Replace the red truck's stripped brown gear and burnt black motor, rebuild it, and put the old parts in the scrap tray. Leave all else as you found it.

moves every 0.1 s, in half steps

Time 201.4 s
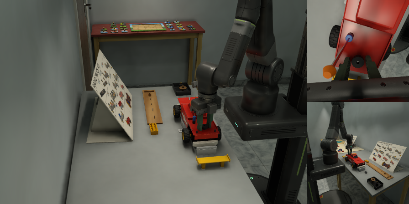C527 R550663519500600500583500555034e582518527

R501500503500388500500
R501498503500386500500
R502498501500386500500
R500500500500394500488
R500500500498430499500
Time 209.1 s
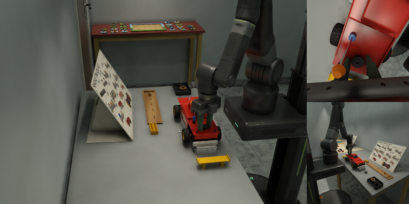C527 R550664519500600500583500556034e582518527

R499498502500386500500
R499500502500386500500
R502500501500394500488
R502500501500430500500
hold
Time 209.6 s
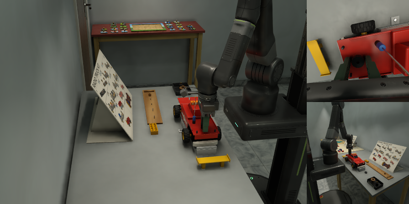C527 R550664519500600500496500600027e582519527

R499500502500518500500
R499500502500552500500
R499500502500584500500
R499500502500604500500
R499500502500614500500
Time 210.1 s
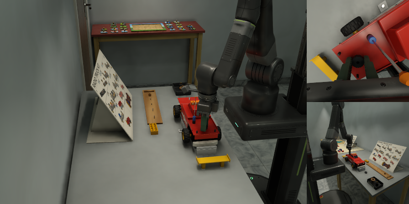C527 R550664519500600500546500589026e582519527

R501500503500616500500
R501500503500614500500
R501500503500614500500
R501500503500614500500
R501500503500608500510
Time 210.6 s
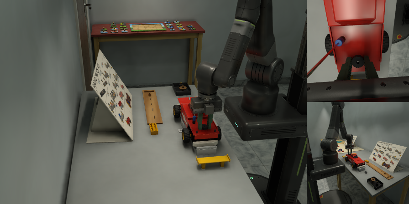C527 R550664519500600500599500515026e582519527

R501500503500572500507
hold
R501500503500482500500
R501498503500446500500
R500498500500416500500
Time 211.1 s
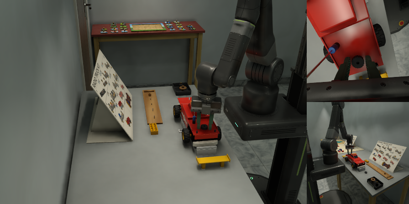C527 R550664519500600500600500491033e582519527

R500500500500398500500
R502500501500390500500
R502498501500386500500
R502498501499386502500
R499500502499386502500
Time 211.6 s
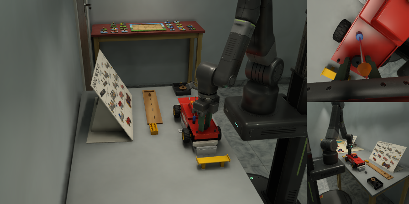C527 R550663519500600500562500578033e582518527

R499500502500388500500
R500500500500394500488
R502500501500430500500
R502500501500468500500
hold
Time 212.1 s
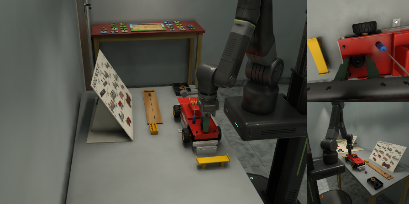C527 R550664519500600500493500600032e582519527

hold
hold
hold
hold
R499498502500526500500
R499498502500556500500
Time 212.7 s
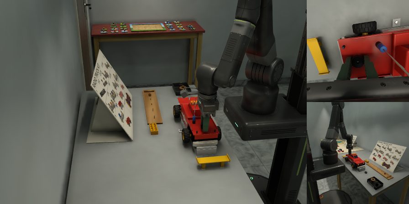C527 R550664519500600500499500600027e582519527

R501498503500584500500
R501498503500604500500
R501498503500612500500
R501498503500614500500
R501498503500614500500
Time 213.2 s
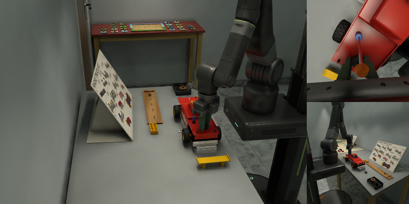C527 R550664519500600500579500562027e582519527

R501498503500614500500
R501498503500614500500
R501498503500606500510
R501498503500570500507
hold
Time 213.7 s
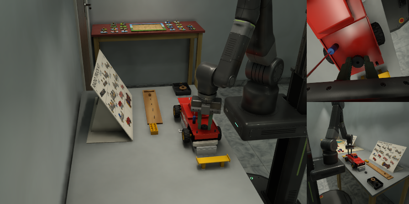C527 R550664519500600500598500478027e582519527

R499498502500482500500
R500500500500448500500
R502500501500418500500
R502500501500396500500
R500500500500388500500
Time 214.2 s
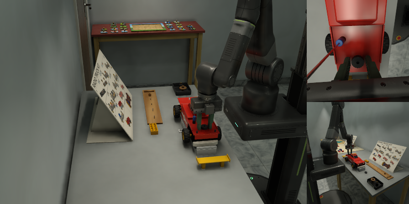C527 R550664519500600500599500517034e582519527

R500500500500386500500
R501498503500386500500
R501498503500388500500
R502500501500388500500
R500500500498394499488
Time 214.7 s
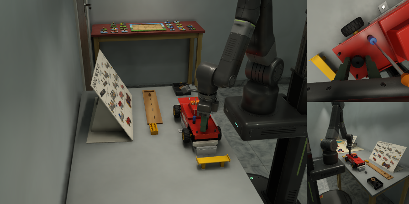C527 R550664519500600501525499597034e582519527

R500498500498428499500
hold
R502500501499518502500
R501500503499554502500
R501500503500584500500
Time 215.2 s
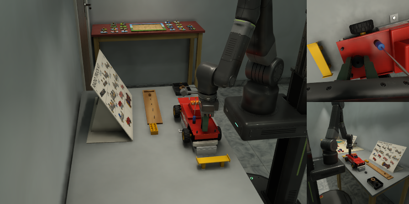C527 R550664519500600500512500599026e582519527

R501500503500602500500
R502500501500612500500
R502500501500614500500
R502500501500614500500
R500500500500614500500
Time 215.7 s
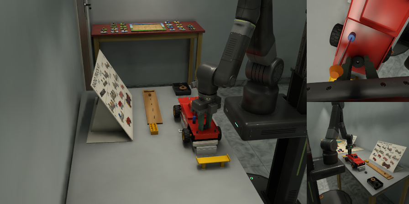C527 R550664519500600500590500544027e582519527

R499500502500614500500
R501500503500608500510
R502500501500574500507
hold
R502500501500484500500
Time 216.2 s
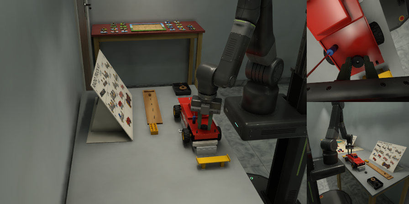C527 R550664519500600500596500473030e582519527

R501500503498448499500
R499500502498416499500
R499498502500398500500
R500498500500390500500
R502498501500386500500
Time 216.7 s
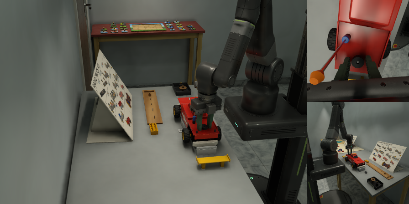C527 R550664519500600500593500537034e582519527

R502500501500386500500
R502500501499386502500
R500500500500388500500
R499498502500394500487
R499500502500430500500
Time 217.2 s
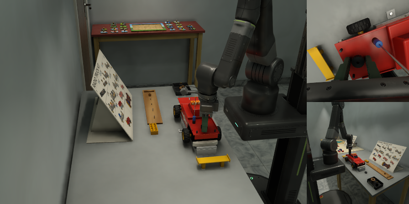C527 R550664519500600500506500600034e582519527

hold
R502500501500518500500
R502500501500552500500
R502500501500582500500
R501500503500604500500
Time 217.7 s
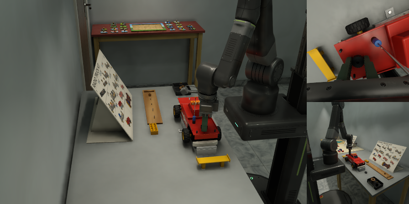C527 R550664519500600500528500596027e582519527

R499500502500612500500
R501500503500614500500
R501500503500614500500
R501500503500616500500
R501500503500616500500
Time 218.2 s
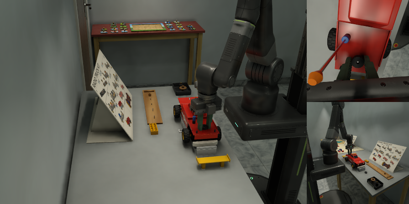C527 R550664519500600500597500525027e582519527

R502498501500608500500
R502496501500574500500
R502494501500534500500
hold
R502494501
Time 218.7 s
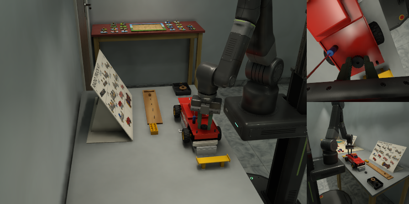C527 R550664519500600500596500472026e582519527

R502494501500502500500
hold
R502498501500500500500
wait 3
R501498503500500500516
hold
hold
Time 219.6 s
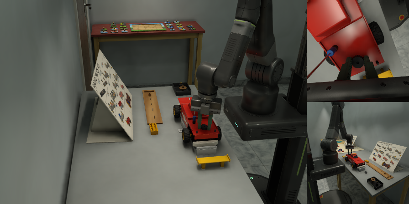C527 R550664519500600500596500472026e582519527

hold
R500496500
R500480500500502500500
R500456500
R504440488498514499500
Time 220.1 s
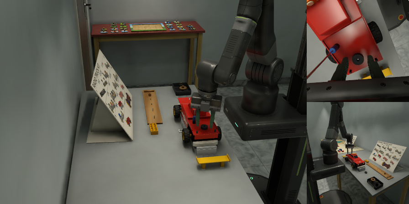C527 R550659519500600500596500471042e586516531

R505438471500532500506
R510468449500556500500
R510506429500576500500
R512534421500586500500
R510542420500586500500
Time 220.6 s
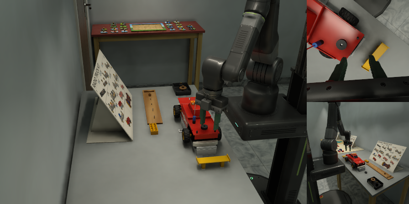C527 R552653506500600500573501431048e591516528

R511550427498582499500
R510558434498576499500
R509558451498556499500
R506552470498536499500
R503532486497518501500
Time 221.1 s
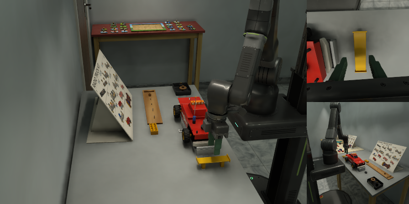C527 R554669489500600501515501401048e585525509

hold
hold
R501498503500500500500
hold
hold
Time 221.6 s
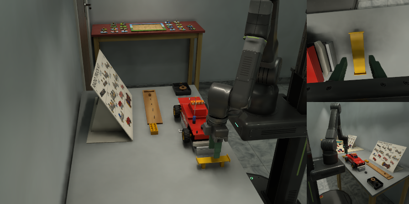C527 R554670488500600500512500401048e585526507

R500516500
R500532500
R500536500
R502530501
R502524501
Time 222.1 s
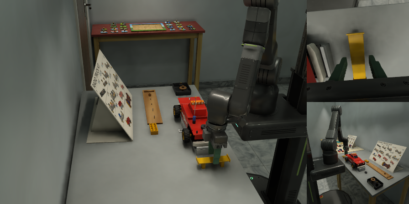C527 R554677488500600500512500401048e581531501

R501518503500500500473
R499510502
R499504502
hold
hold
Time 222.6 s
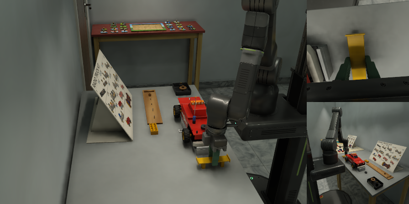C527 R554680488500600500512500401031e580533499

hold
hold
R501476507
R500450513
R497428530
R494420544
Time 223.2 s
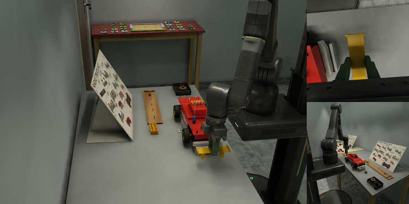C527 R554669492500600500512500401031e583526508

R492416552
R493416555500502500500
R492422561
R491434567
R492468561
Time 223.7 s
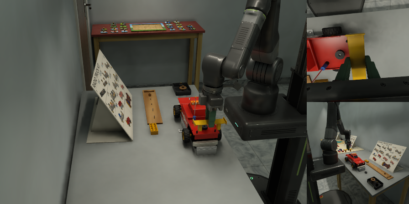C527 R551649507500600499511499401031e594514533

R494500548
R495520529
R496522512
R501514503
R502506501
